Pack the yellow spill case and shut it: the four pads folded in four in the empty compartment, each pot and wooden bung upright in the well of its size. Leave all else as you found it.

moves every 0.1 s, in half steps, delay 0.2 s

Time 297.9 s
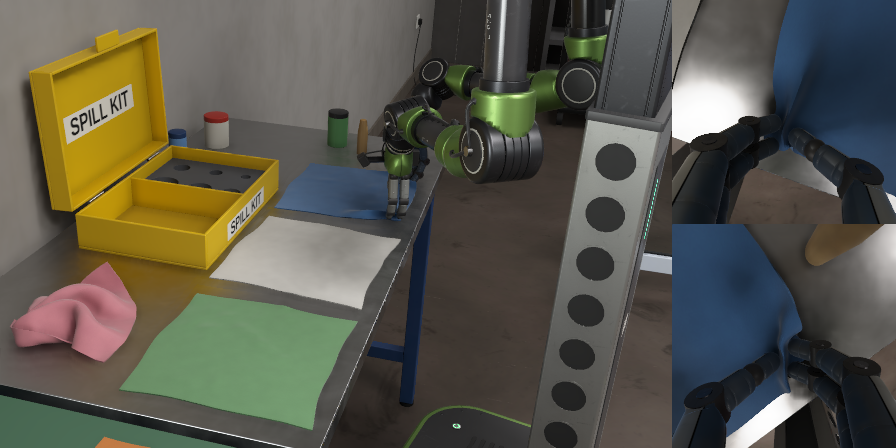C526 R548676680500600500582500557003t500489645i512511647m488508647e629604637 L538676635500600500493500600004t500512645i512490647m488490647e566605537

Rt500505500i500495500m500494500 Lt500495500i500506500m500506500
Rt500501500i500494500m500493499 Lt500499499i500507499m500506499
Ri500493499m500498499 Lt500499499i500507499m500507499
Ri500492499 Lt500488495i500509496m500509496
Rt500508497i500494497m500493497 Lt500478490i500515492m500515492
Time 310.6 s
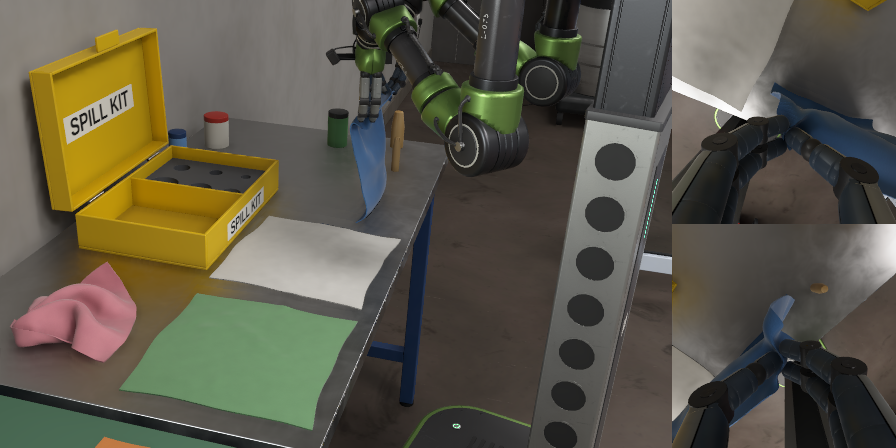C526 R532625683500600499582500557000t500489646i512504646m488504647e611607651 L517625632500600500493500600000t500510646i512496647m488496647e563607550

R460534514 L458536507
R462536514 L460538506
R462538514 L460538506
R462538514 L460538506
R464538514 L460540506
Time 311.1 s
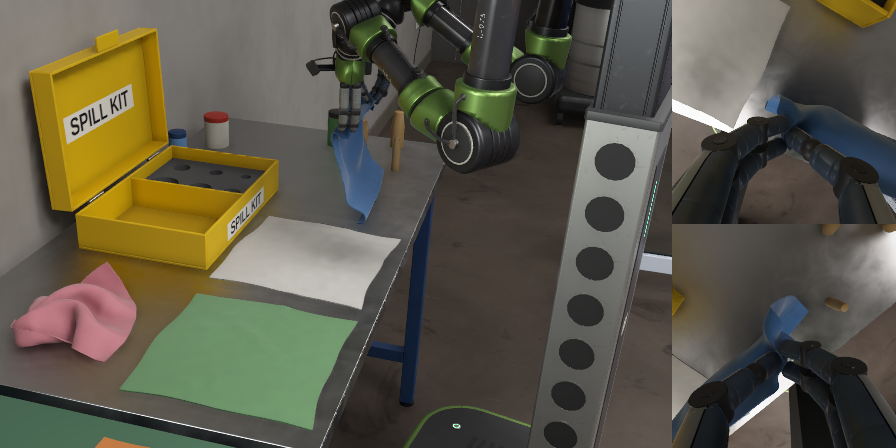C526 R524631685500600499582500557000t500489646i512504646m488504647e607606654 L509631634500600500493500600000t500510646i512496647m488496647e560607554

R464538514 L460540506
R464540514 L462540506
R464540514 L462540506
R464540514 L462540506
R464540514 L462542506
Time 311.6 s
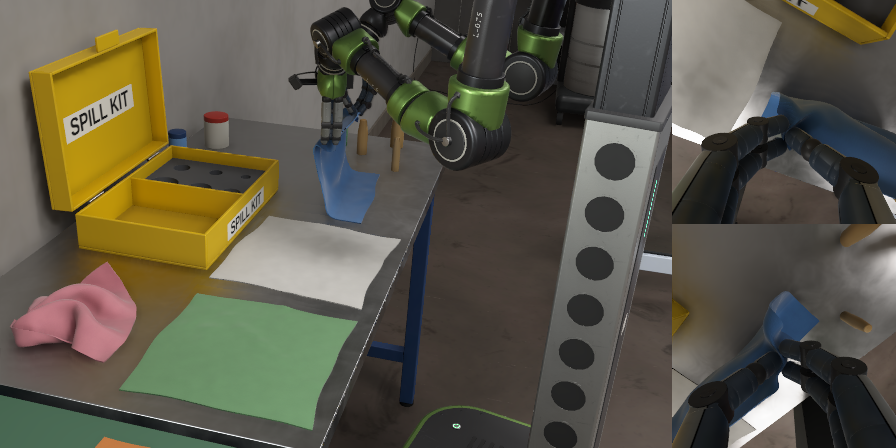C526 R515639687500600499582500557000t500489646i512504646m488504647e602606656 L501639636500600500493500600000t500510646i512496647m488496647e557607557

R466540513 L462542506
R466540513 L464542505
R471534510 L470536504
R479528508 L478528501
R489516506 L487518499
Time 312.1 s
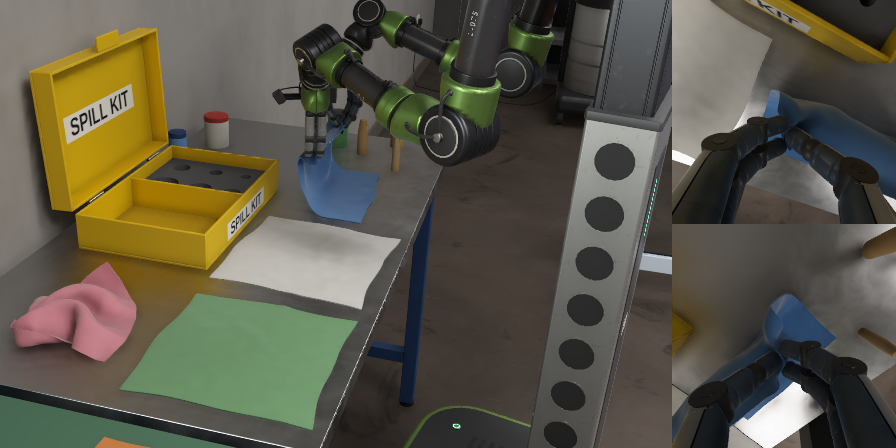C526 R508647689500600499582500557000t500489646i512504646m488504647e597605659 L493647639500600500493500600000t500510646i512496647m488496647e554606560

R497508505 L493508497
hold
hold
hold
hold
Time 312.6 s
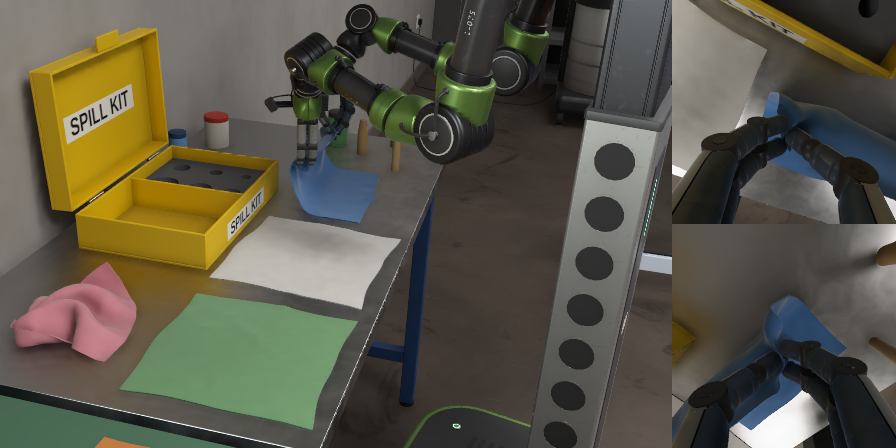C526 R505650690500600500582500557000t500489646i512504646m488504647e595605659 L491650639500600500493500600000t500510646i512496647m488496647e553606561

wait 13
R507508503 L507508494
R513516501 L515518495
R518528500 L525530493
R525536501 L533538493
R529542500 L537542492
R532544497 L541544491
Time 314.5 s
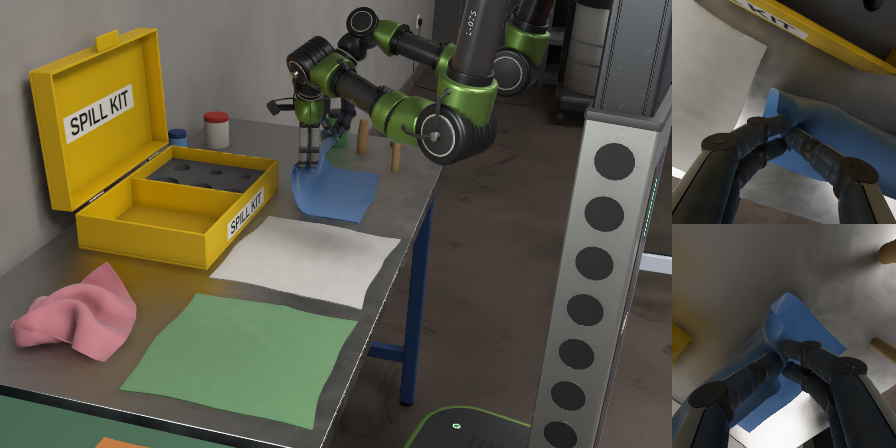C526 R507654690500600500582500557000t500489646i512504646m488504647e597605658 L494654639500600500493500600000t500510646i512496647m488496647e555606559

R534544497 L543544491
R536542497 L545542491
R536540497 L545542491
R536540497 L545540493
R536540497 L545542493
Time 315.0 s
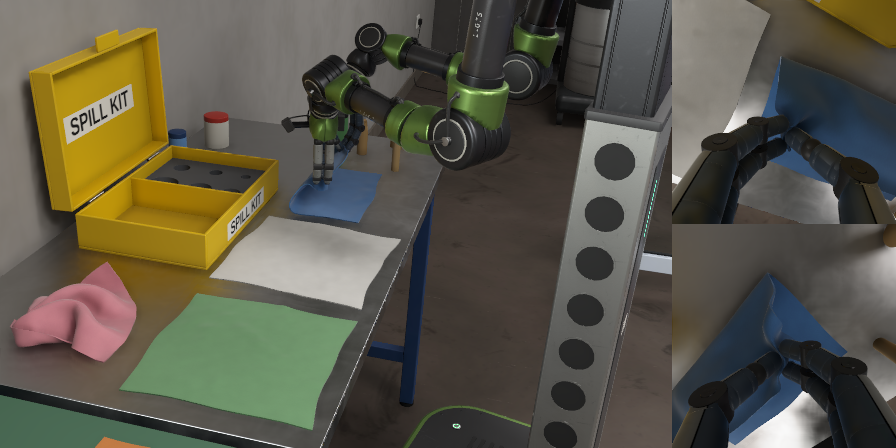C526 R512662689500600500582500557000t500489646i512504646m488504647e603606656 L501662638500600500493500600000t500510646i512496647m488496647e559607554

R538540496 L545542493
R536542497 L545542491
R536542497 L543542491
R530536496 L537536492
R524528497 L529530494
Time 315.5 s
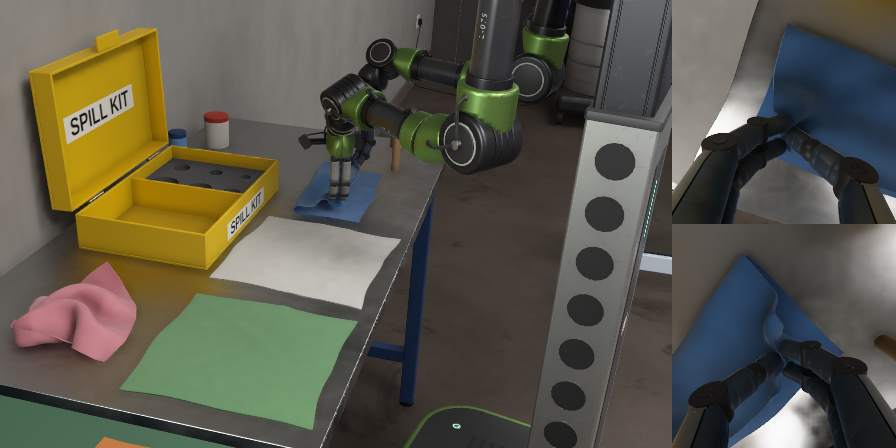C526 R519670688500600500582500557000t500489646i512504646m488504647e608607653 L510670637500600500493500600000t500510646i512496647m488496647e563607550

R516518499 L520518496
L511510496
hold
hold
hold
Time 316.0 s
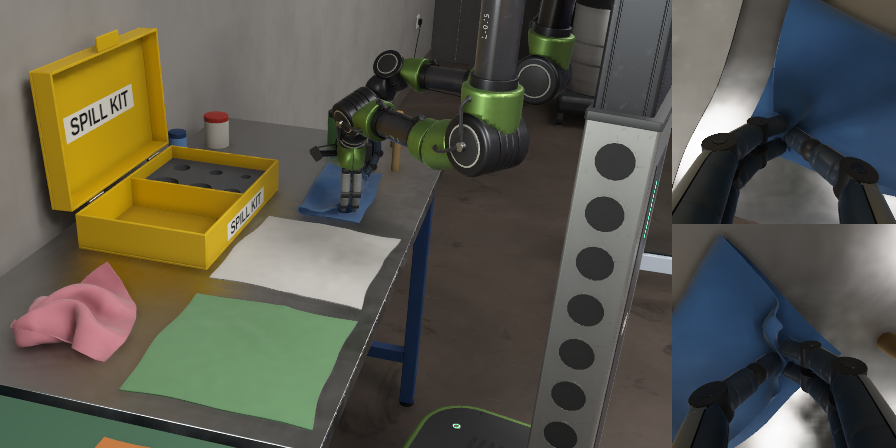C526 R523675687500600500582500557000t500489646i512504646m488504647e610607652 L514675637500600500493500600000t500510646i512496647m488496647e564607549

R504500501t500523487i500485491m500482490 L503502493t500477487i500516491m500516491
R507500503t500508495i500499497m500497496 L504502491t500492494i500501496m500501496
R507500505t500490499i500516500m500515499 Lt500511499i500484499m500484499
R507498505t500484500i500520500m500518499 L504500489t500517500i500480500m500481500
R507498505t500481501i500522501m500523501 L504500489t500520501i500477501m500477501
R509500502t500488501i500512501m500514501 L502500491t500512501i500487501m500487501
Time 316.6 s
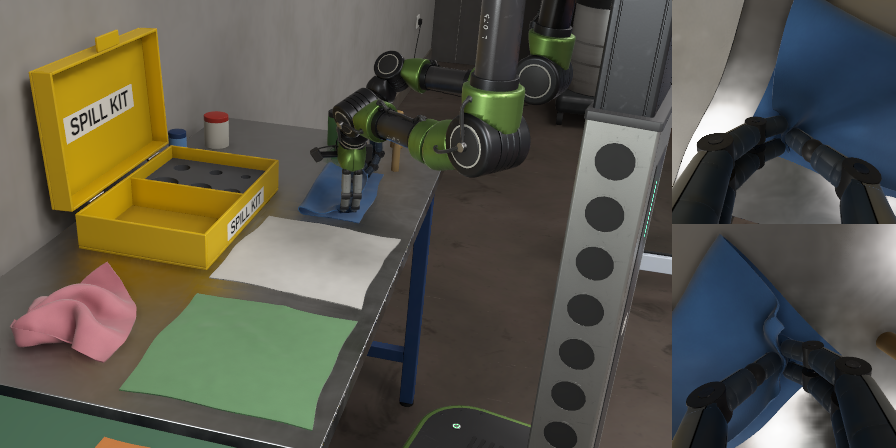C526 R523675688500600500582500557006t500487644i512511645m488509646e610607652 L514675636500600500493500600006t500513644i512490645m488490645e564607548

R509500502t500496500m500507500 L503500493t500504501i500495501
R509500502 L503498493m500499500
R507498503t500501500 L502498491t500499500
R507498503
R507498503 L502500491
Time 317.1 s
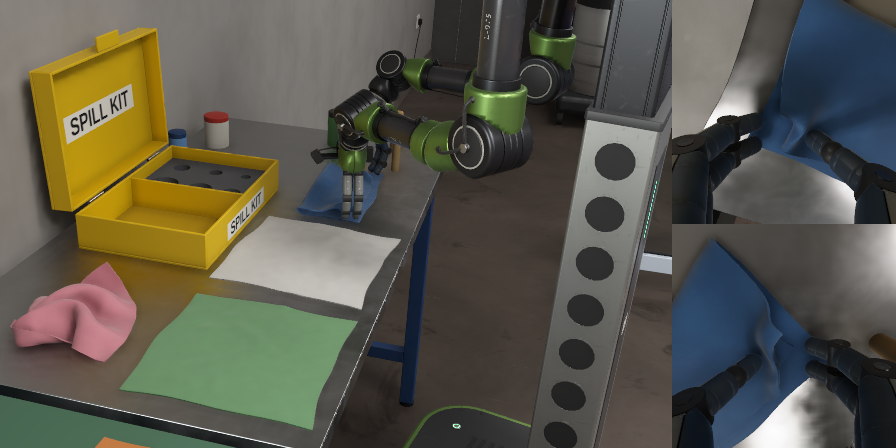C526 R525675689500600500582500557037t500472645i512527647m488526646e611607651 L514675634500600500492500600037t500528646i512473647m488473646e565606547

R507500503 L502500491
hold
hold
hold
hold
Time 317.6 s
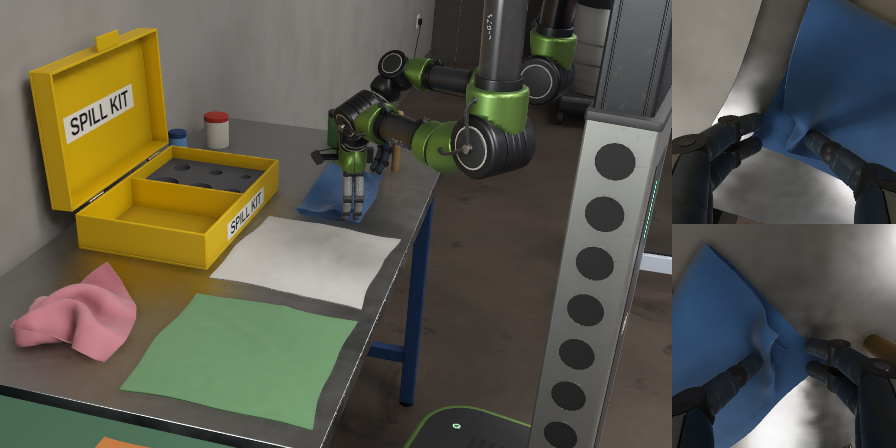C526 R525675689500600500582500557037t500473645i512527647m488527646e611607651 L514675633500600500492500600037t500527645i512474647m488473646e566606546

R502484500 L502486500t500505500i500495500m500495500
R502466500 L502472500
R502440500 L502456500500502500500
R502422500500502500500 L501448504500504500500
R503410504500504500500 L496448519500510500500t500501500
R504408507 L492454538500516500500
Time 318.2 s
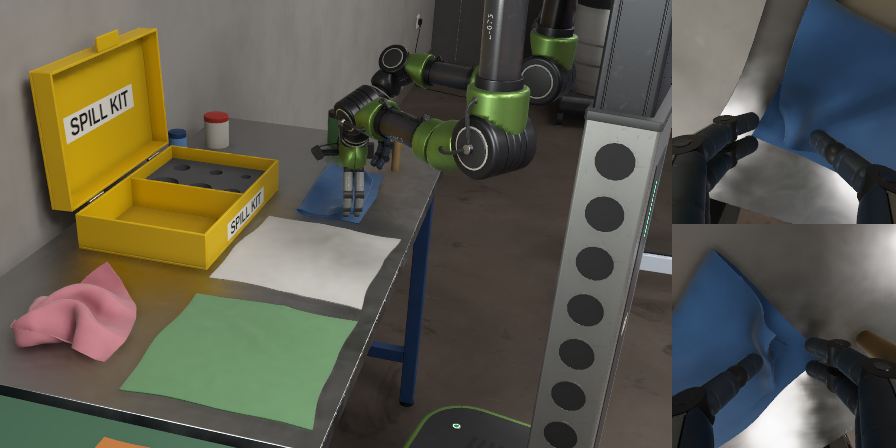C526 R526667690500600500583500556037t500473645i512527647m488527646e612607651 L515669633500600500493500600046t500532645i512469647m488469646e566606546

R503410516500506500500 L488464560500518500500
R504414522500506500500 L485472577500520500500
R504420530500510498500 L485480585500522500500
R506424540500512498500 L486488589500524500500
R507434554500516500500 L490498588502524500500
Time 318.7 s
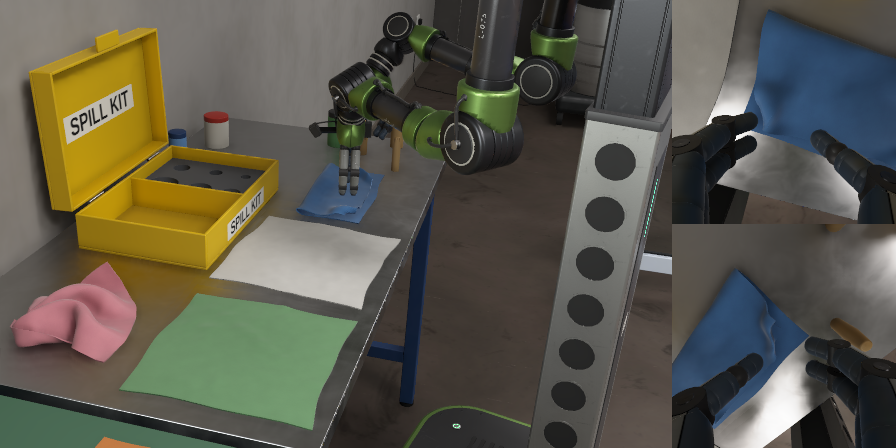C526 R526650692499600500585500553037t500473645i512527647m488527646e610607652 L512663643500600500504500600047t500533645i512469647m488469646e559607556

R507444564500518500500 L492504581502522500500
R507458564500516500500 L497510566502518500500
R505472554500514500500 L498510549500512500500
R505484534 L500508529500508500500
hold
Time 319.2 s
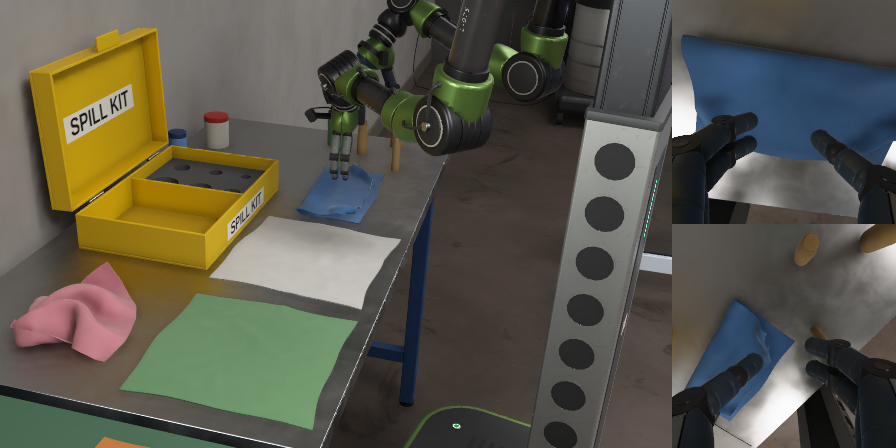C526 R527639704500600500590501544037t500473645i512527647m488527646e605606657 L510663660500600500520500598047t500533645i512469647m488468646e551605570

hold
hold
L502498498
hold
L500502500
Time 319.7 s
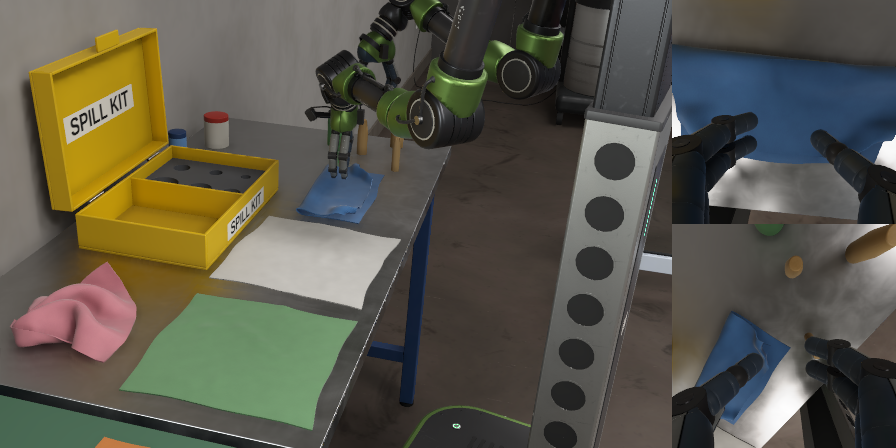C526 R528637707500600500591500541037t500473645i512527647m488527646e604606658 L510664663500600500522500597047t500533645i512469647m488468646e550604571

L500508500
L502516498
L502524498
L504530497
L502534500
